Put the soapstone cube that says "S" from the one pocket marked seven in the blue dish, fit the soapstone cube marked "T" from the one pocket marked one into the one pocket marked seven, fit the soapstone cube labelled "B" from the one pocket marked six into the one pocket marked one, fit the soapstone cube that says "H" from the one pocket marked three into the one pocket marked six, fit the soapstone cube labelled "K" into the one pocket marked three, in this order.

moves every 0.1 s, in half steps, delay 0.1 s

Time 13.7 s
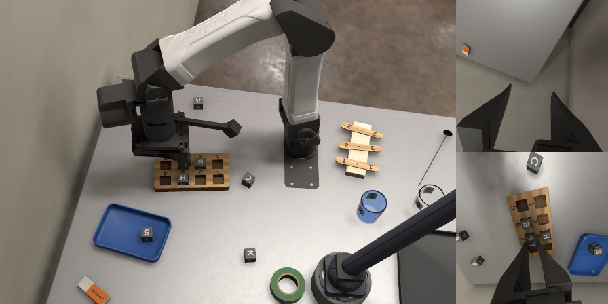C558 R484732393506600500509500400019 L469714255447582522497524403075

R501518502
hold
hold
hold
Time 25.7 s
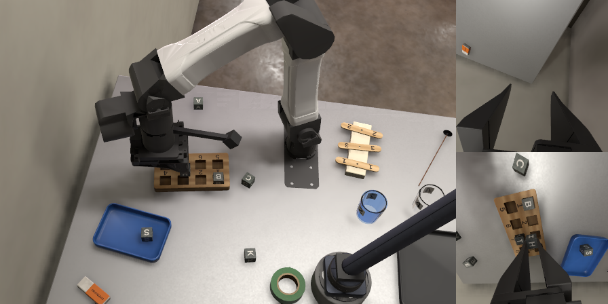C558 R486730389505600501509500400019 L469714255447582522497524403075

R544518542502500499500
R527524528
R512522518
R505514509
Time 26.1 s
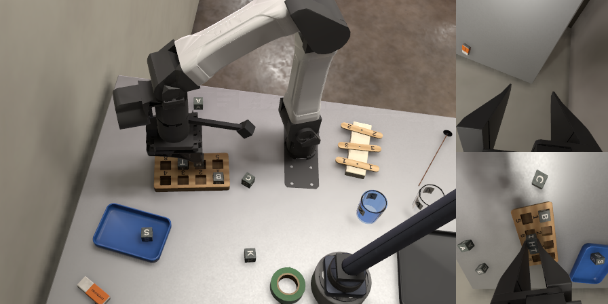C558 R491733394506600501509501400019 L469714256447582522497524403075

hold
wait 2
R502502503499498503500
R503506501497498502500
R503510501497500499500
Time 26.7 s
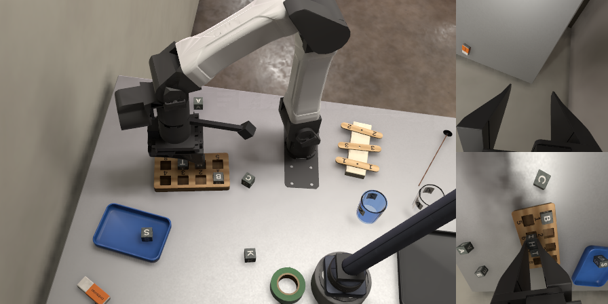C558 R491734394506600501510500400019 L469714255447582522497524403075

R503516501499500498500
R503518501
R503522501
R503520501
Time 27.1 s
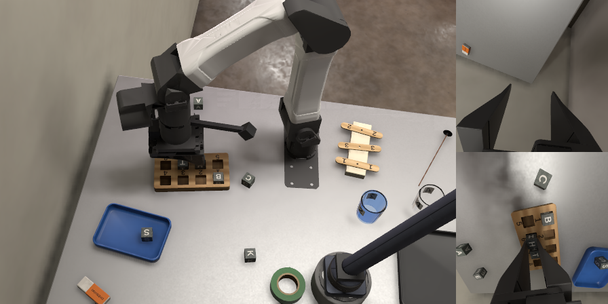C558 R492736394506600500510500400019 L469714256447582522497524403075

R503520501
hold
hold
hold
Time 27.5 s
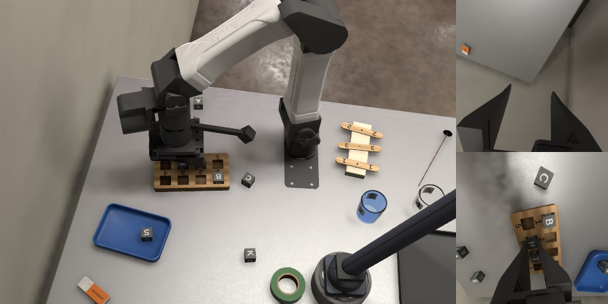C558 R491738394506600500510500400019 L469714255447582522497524403075

R504508500501500497511
hold
R503508501
R503508501499500498500
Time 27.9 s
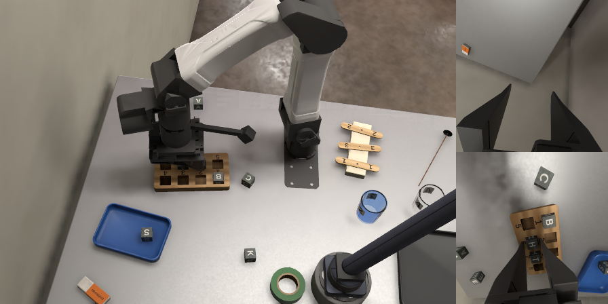C558 R492738394506600501510500400030 L469714255447582522497524403075

R499492498
R496466497499500503500
R498448485
R506442465
R521452438498498505508
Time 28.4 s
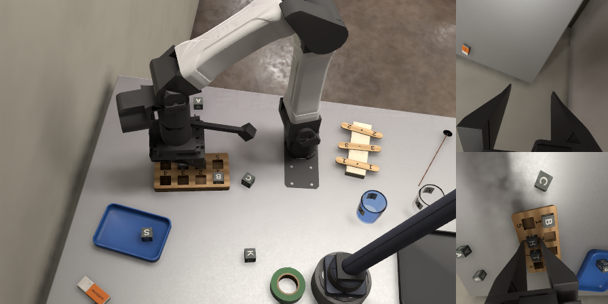C558 R492733393507600501509500400030 L469714255447582522497524403075

R538470412
R552484396501500502500
R557492388503500501500
R559496387503500498500
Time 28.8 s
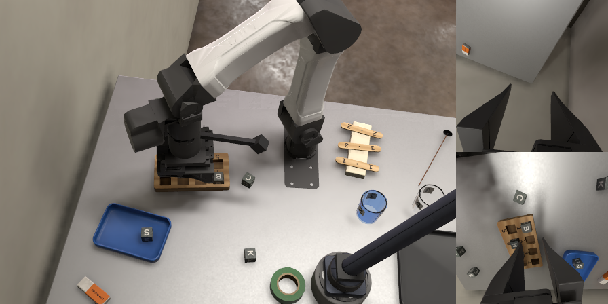C558 R499730379506600501511501401038 L469714255447582522497524403075

R556496387
R553500386503502501500
R551502387
R545510400501500502500
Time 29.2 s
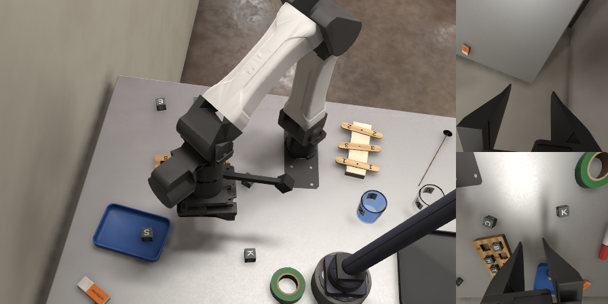C558 R508729361505600502511502401038 L469714255447582522497524403075

R535522419
R525530447501500502500
R519536473502500499500
R510530490502500499500
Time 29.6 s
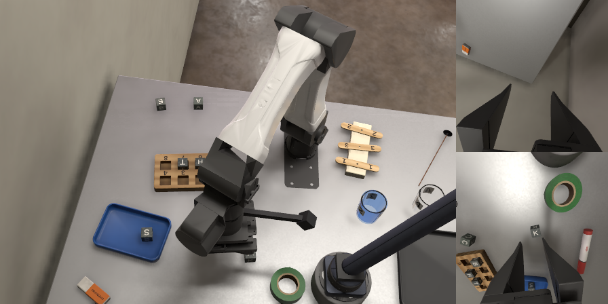C558 R514732349505600503511503401038 L469714255447582522497524403075

R507524501
hold
hold
R505508502
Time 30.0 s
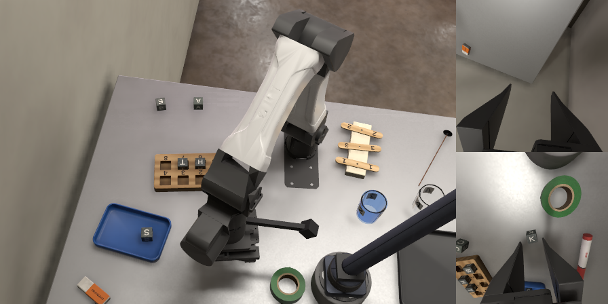C558 R514735348505600503511503401038 L469714255447582522497524403075

R505514502
R504522503504502500500
R501528502
R501526502
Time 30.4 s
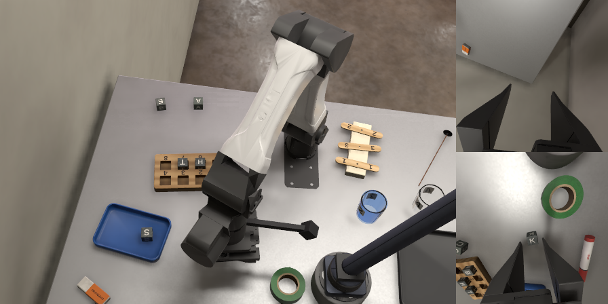C558 R515737348505600504511504401038 L469714255447582522497524403075

R503522501
R503518501
hold
R502512503
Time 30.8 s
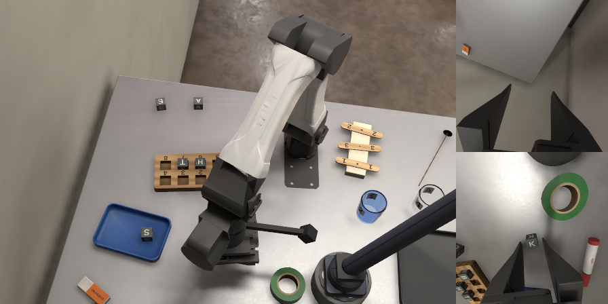C558 R514739348505600504511504401038 L469714255447582522497524403075

hold
hold
hold
R501508502503500501477
hold
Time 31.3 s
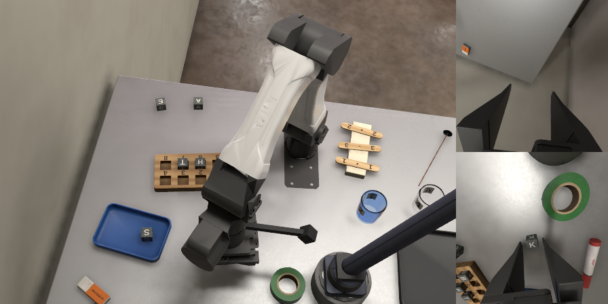C558 R515739348505600504511504401038 L469714255447582522497524403075

hold
hold
R502496499500500500500
R499478494498500501495
R495458496497500504500
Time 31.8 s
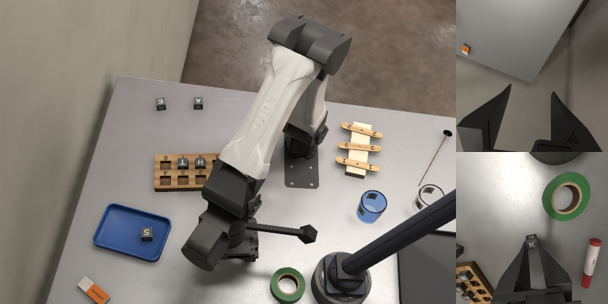C558 R515739348505600504511504401019 L469714255447582522497524403075

R487438498
R475430512
R459438537495500503500
R443456566497502499500
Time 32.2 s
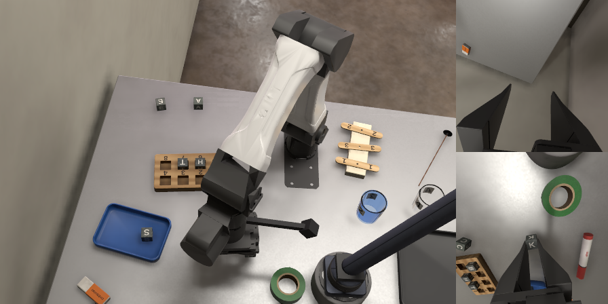C558 R513731350504600504511504401019 L469714255447582522497524403075

R437478588
R431492593499500498500
R425496596
R425496599498500497500
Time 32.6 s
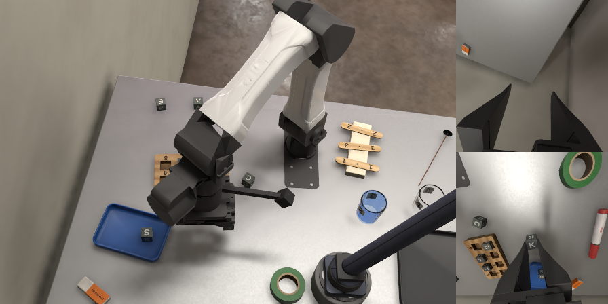C558 R501728363505600503510503401019 L469714256447582522497524403075

R428496597
R429500590
R429506578498498501500
R440518565
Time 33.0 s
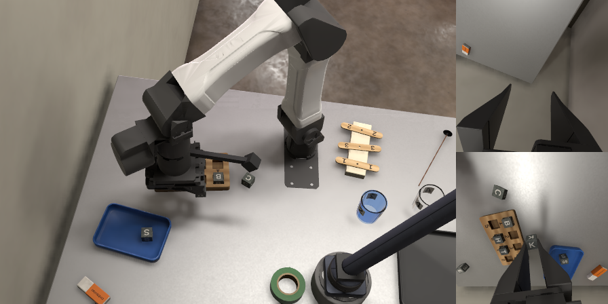C558 R489728378506600502509502400019 L469714255447582522497524403075

R464532550499500498500
R481536531
R492534518
R500526509
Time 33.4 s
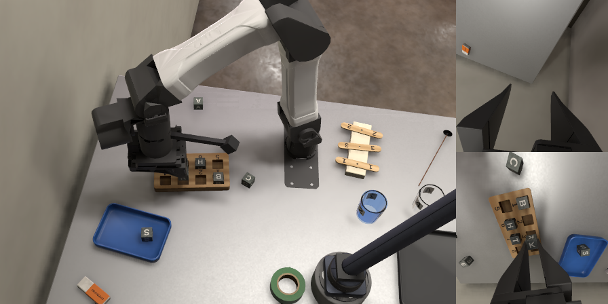C558 R483732386506600501509501400019 L469714255447582522497524403075

hold
hold
hold
R505512497500498496500
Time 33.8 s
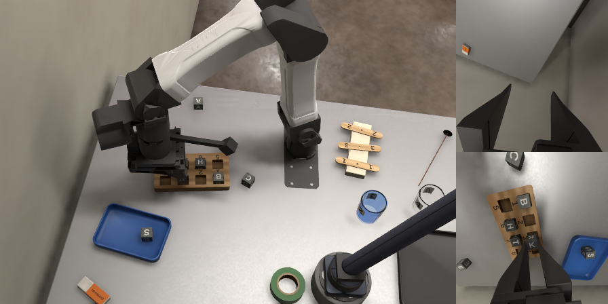C558 R483734386506600501509501400019 L469714255447582522497524403075

R509516491498498497500
R509518491
R507518492
R503518494
